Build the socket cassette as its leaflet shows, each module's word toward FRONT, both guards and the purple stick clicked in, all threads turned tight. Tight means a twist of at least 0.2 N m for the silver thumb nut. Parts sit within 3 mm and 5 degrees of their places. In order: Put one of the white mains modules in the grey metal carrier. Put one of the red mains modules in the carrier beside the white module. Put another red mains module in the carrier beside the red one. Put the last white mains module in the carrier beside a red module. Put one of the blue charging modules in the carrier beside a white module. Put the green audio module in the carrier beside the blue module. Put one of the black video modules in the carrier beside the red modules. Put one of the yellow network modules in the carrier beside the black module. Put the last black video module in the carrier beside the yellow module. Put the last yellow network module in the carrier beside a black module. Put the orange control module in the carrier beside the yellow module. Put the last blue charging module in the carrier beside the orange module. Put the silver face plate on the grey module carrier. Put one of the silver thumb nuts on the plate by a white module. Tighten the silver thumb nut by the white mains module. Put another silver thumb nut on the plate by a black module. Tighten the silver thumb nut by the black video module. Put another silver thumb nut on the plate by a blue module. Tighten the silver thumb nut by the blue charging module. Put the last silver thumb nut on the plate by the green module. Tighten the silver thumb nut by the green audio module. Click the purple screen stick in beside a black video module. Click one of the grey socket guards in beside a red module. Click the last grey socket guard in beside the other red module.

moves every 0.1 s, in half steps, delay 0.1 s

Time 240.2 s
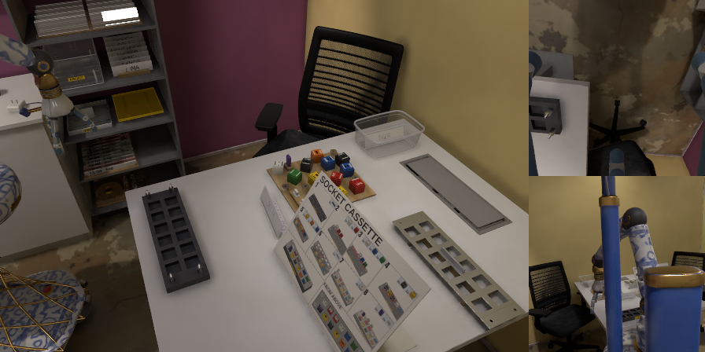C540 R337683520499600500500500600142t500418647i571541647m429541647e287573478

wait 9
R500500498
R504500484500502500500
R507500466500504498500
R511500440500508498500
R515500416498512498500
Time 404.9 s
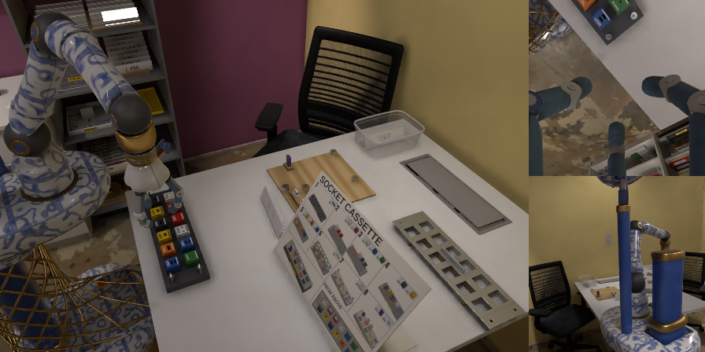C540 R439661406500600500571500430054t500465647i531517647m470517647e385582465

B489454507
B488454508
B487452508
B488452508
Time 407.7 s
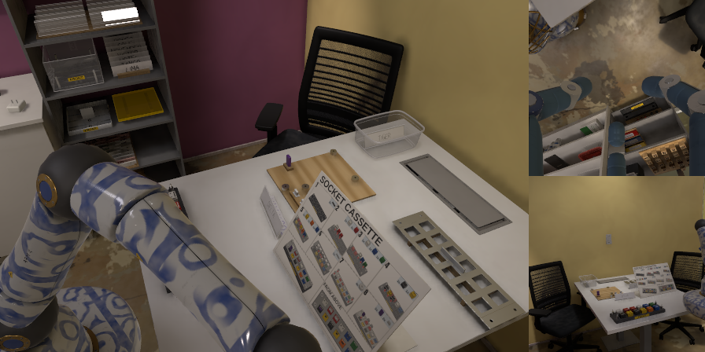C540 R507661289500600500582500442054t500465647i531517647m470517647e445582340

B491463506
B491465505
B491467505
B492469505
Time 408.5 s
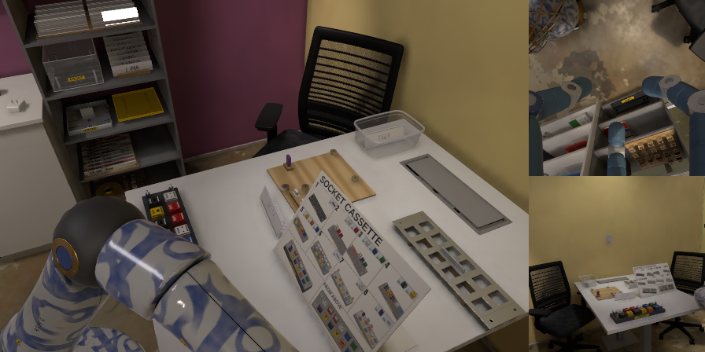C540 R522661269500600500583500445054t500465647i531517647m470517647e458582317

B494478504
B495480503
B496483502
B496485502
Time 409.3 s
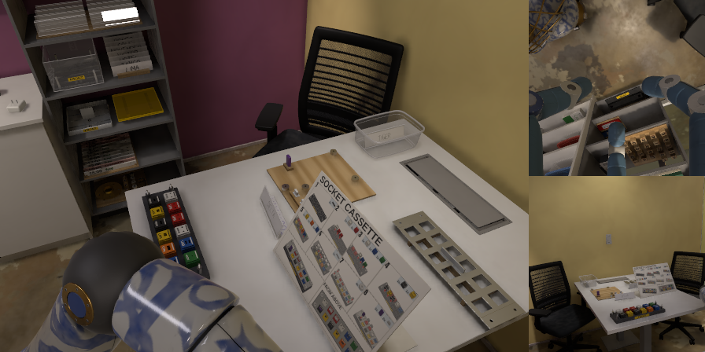C540 R530661259500600500584500446054t500465647i531517647m470517647e465582306

B499496501
hold
hold
hold
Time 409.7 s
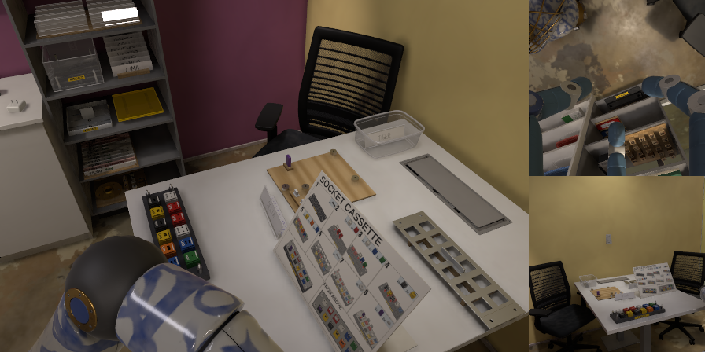C540 R531661258500600500584500446054t500465647i531517647m470517647e466582305

hold
B501499502
B504495508
B509488518
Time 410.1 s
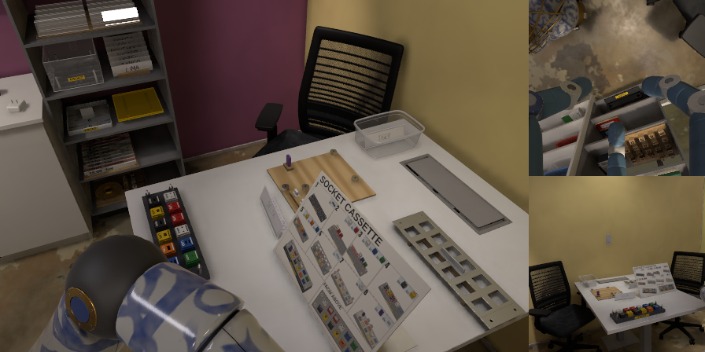C540 R532661259500600500585500447054t500465647i531517647m470517647e467582306

B515481528
B520475539
B525470548
B530464557
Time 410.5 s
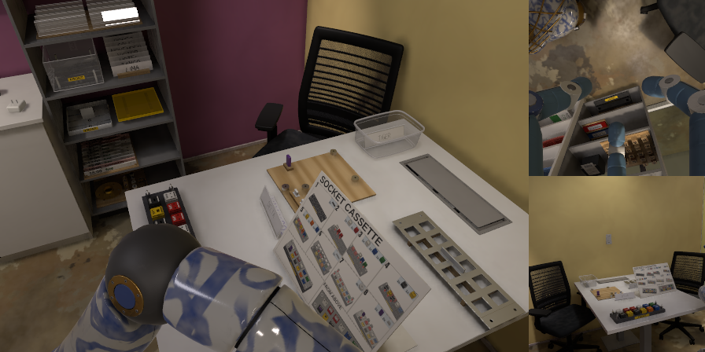C540 R547661272500600500590500457054t500465647i531517647m470517647e478582311

B535460564
B538456571
B541452576
B543451579
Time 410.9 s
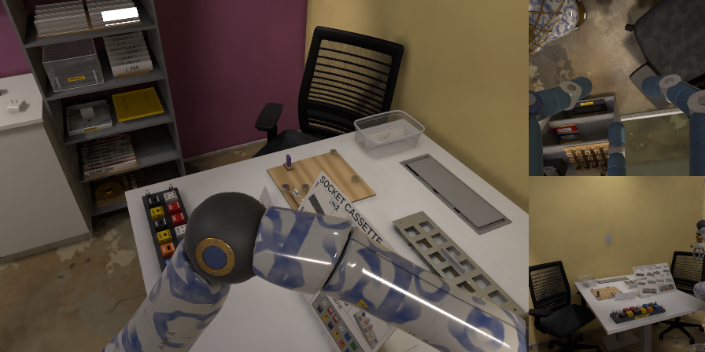C540 R572661301500600500597500476054t500465647i531517647m470517647e496582324

B544450580
B545449581
B544450580
B542452577
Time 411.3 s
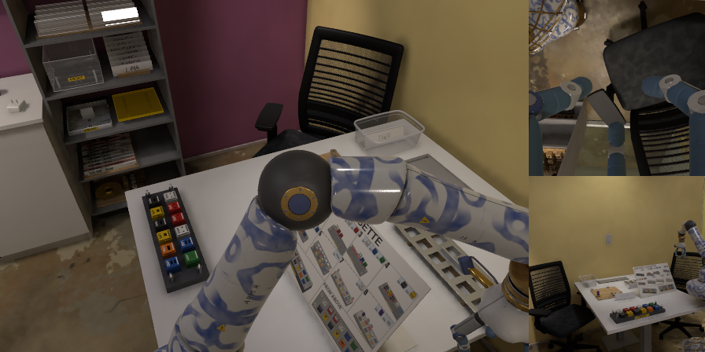C540 R594661339500600500600500500054t500465647i531517647m470517647e514582344

B539455572
B537458568
B532462560
B527467552
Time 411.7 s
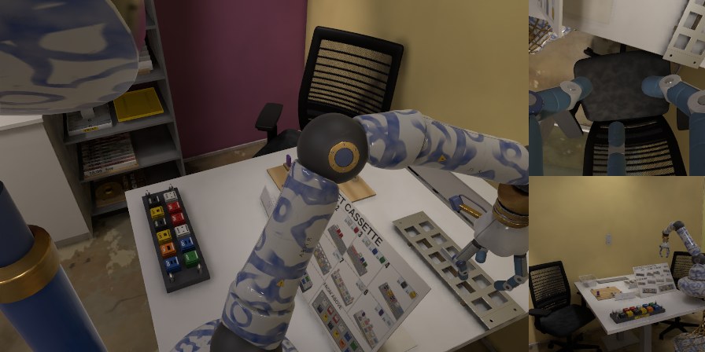C540 R604661375500600500598500520054t500465647i531517647m470517647e524582364

B523472544
B517479533
B512485523
B506493511
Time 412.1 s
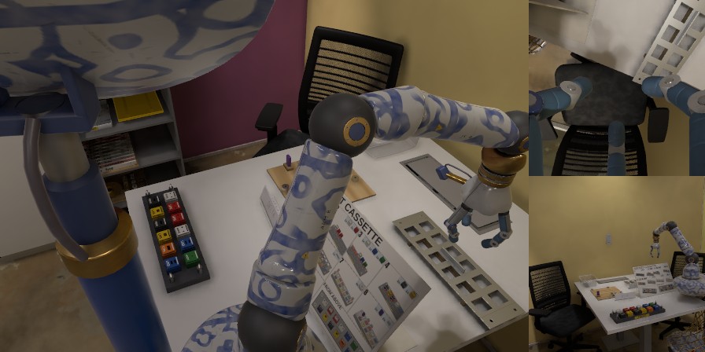C540 R606661394500600500595500530054t500465647i531517647m470517647e528582375

hold
hold
hold
hold
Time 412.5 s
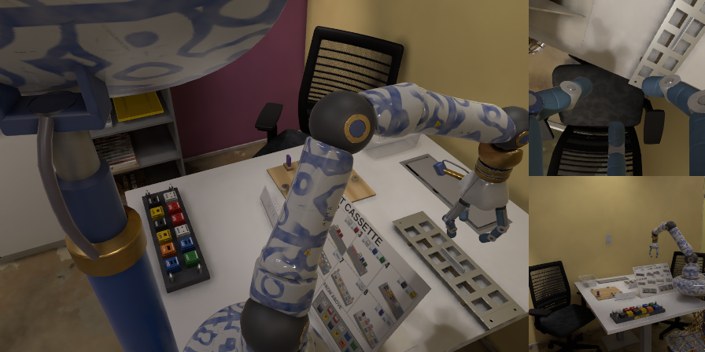C540 R606661395500600500595500531054t500465647i531517647m470517647e528582375

hold
R500502500t500501500i499500500m501500500
R505510509t500506500i495497500m505497500
R512522517t500512500i490494500m510494500
R523542531500498500500t500506500i495497500m505497500
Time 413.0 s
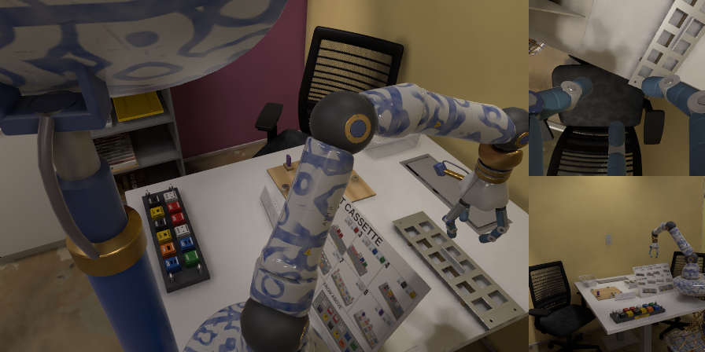C540 R607663396500600500595500531048t500468647i529516647m472516647e530583377

R532560543500496500500t500505498i494497498m506497498
R538576556500496500500t500502500i498499500m502499500
R544588565502496498500t500502500i498499500m502499500
R547594569502494498500t500505499i493496498m507496498
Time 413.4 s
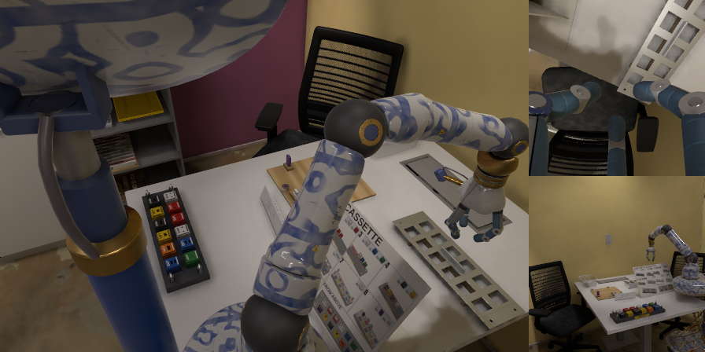C540 R614676406499600499594501533034t500475646i522513646m478513646e540595386

R547594569t500501500i499500500m501499500
R547592569502496498500t500502499i498499499m502499499
R547592567502494498500t500505499i494497498m506497498
R544590563t500500501i500500501m501500500
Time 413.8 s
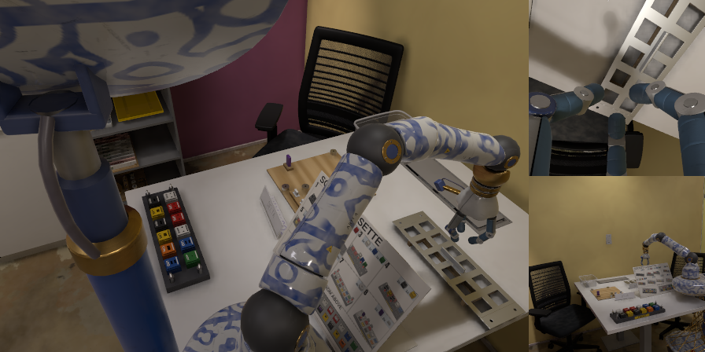C540 R624696421499600499593501536028t500478646i519511645m481511645e552614394

R538588556502496498500t500503499i495497498m505497498
R530576541t500497501i503502502m496502502
R521562528
R510544517502498498500i504502502
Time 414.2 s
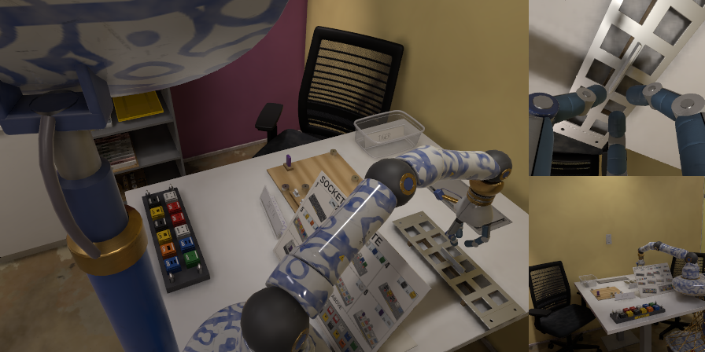C540 R631714431499600499592501538023t500479646i517510645m484510645e561634395

R503524506
R502510502
hold
hold
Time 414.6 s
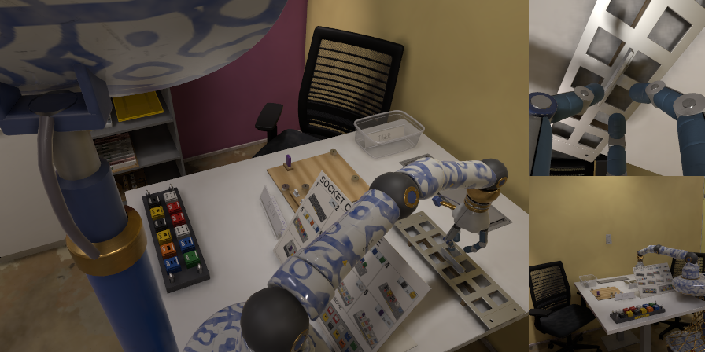C540 R632719432500600500592501539029t500478646i520511646m481511646e562637395

hold
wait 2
R500506498
R500514498500500498500
R500522498
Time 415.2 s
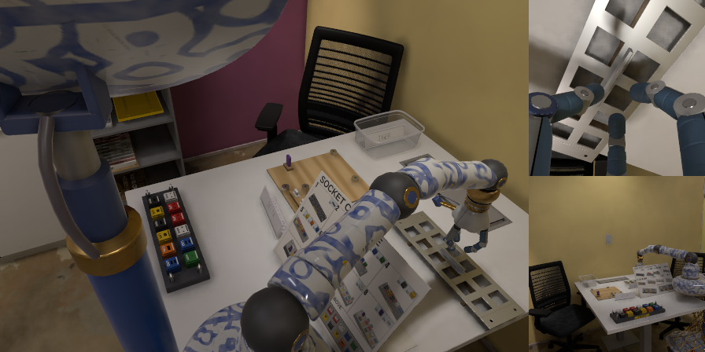C540 R632720432500600500592500539029t500478646i520511646m481511646e562637395

R500528498
R502534496
R502536498
R500532500
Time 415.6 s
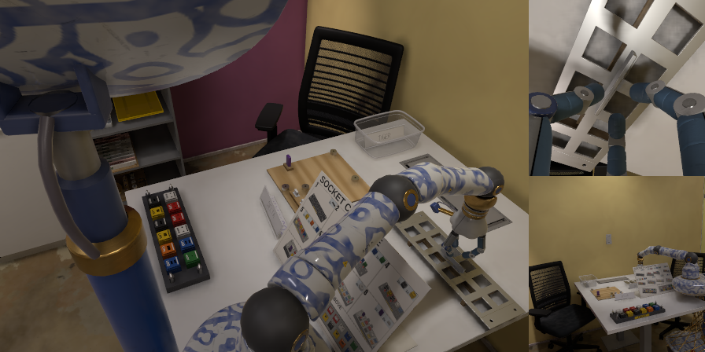C540 R632726432500600500592500539029t500478646i520511646m481511646e563641395

R498526500
R500516500
R500510500
R500506500
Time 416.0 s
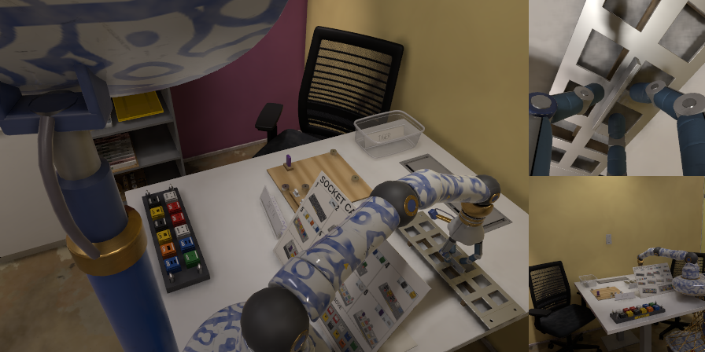C540 R632731432500600500592500539029t500478646i520511646m481511646e563643395

hold
hold
hold
Rt500504500i496498500m504498500
hold
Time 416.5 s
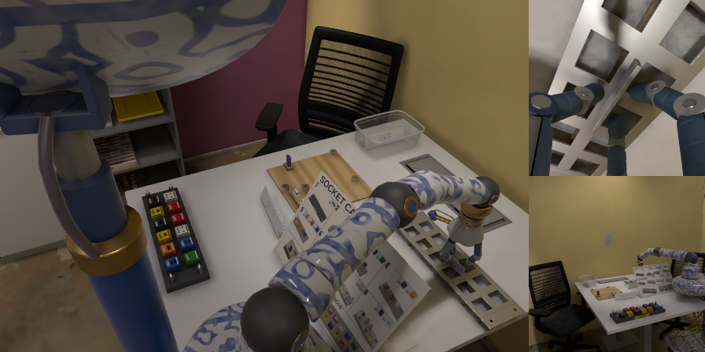C540 R632731432501600500592500539028t500478646i519511647m481511646e563643395

Rt500504500i496498500m504498500
Rt500504500i496497500m504498500
Rt500504500i496497500m504498500
Rt500504500i496497500m504498500
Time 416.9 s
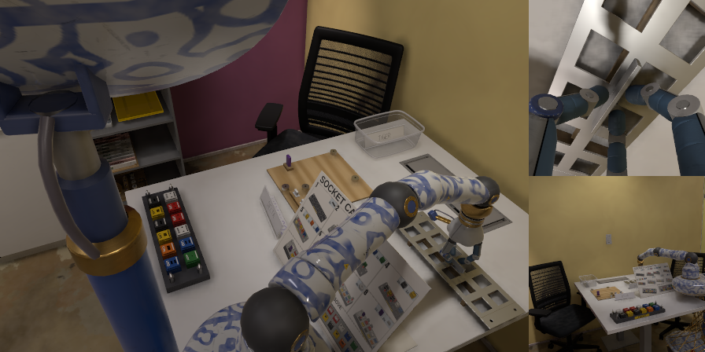C540 R632731432501600500592500539016t500484646i514508647m486508646e563643395

Rt500504500i495498500m504497500
Rt500504500i495498500m504497500
Rt500504500i495498500m504497500
Rt500499500i495497500m504497500
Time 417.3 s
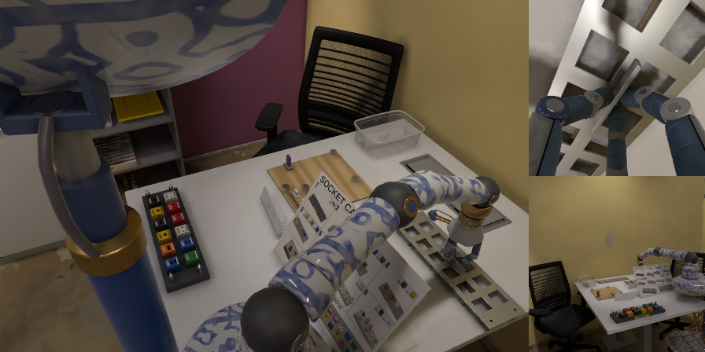C540 R632731432501600500592500539007t500487647i509506647m490506647e563643395

Ri495497500m500500499
Rt500502499i498498499m502499499
Rt500511495i491493493m510494493
Rt500518491i481488485m520488487
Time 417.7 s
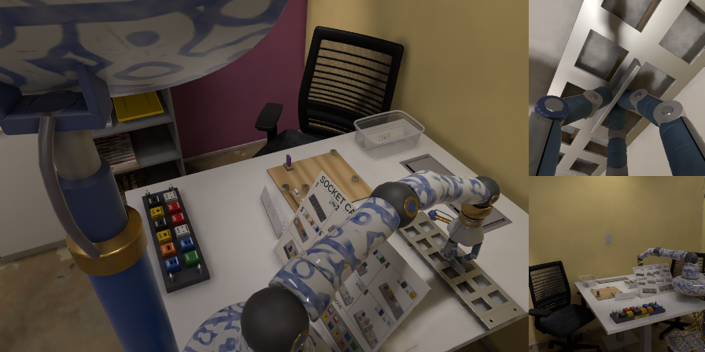C540 R632731432501600500592500539004t500487646i506505647m492505646e563643395

Rt500522488i475485479m525485481
Ri477485480
R500494500t500521488
R500490500
R500480500
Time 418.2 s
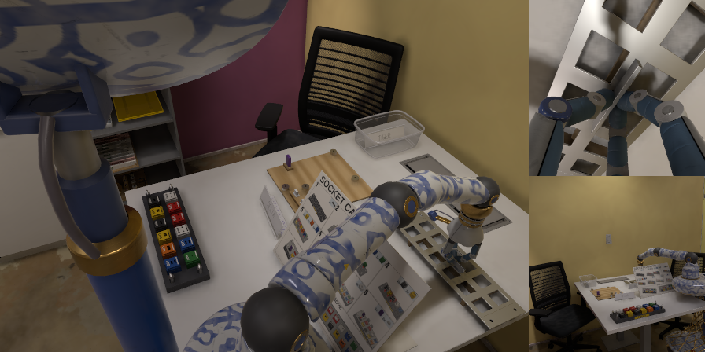C540 R632731432501600500592500539000t500489646i505504646m495504645e563643395

R498472500
R492460501
R482448502e474456515
R472438503e466444517
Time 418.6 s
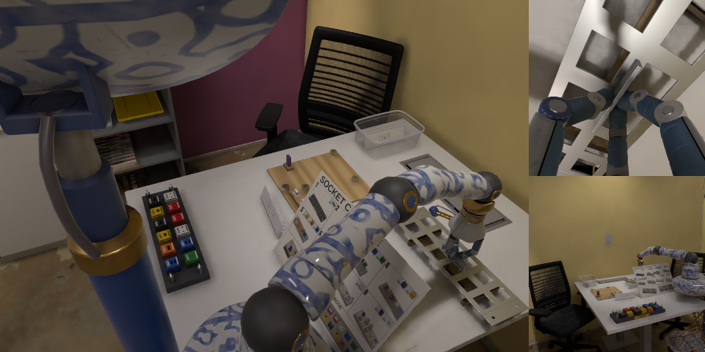C540 R631725432501600500592499539000t500489646i505504646m495504645e560636397

R465430504
R455424505
R447422507
R439420510
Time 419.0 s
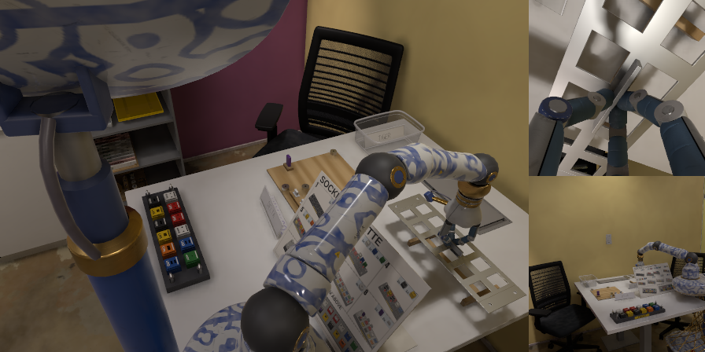C540 R623710433501600500592499539000t500489646i505504646m495504645e551621399

R437420510
R435420509
R435418507
R437418508
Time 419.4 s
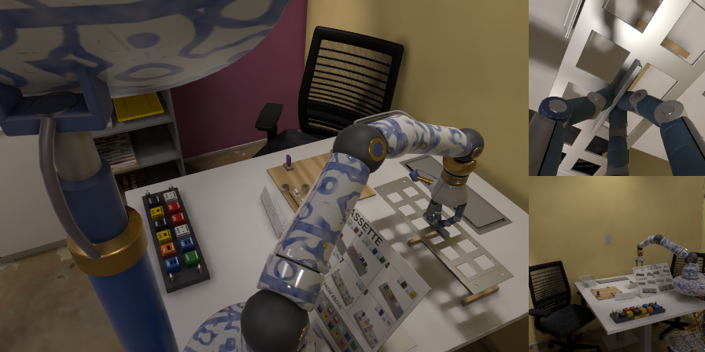C540 R610694435501600500592499539000t500489646i505504646m495504645e538606398

R437420510
R437422510
R437420510
R433424509e448460483
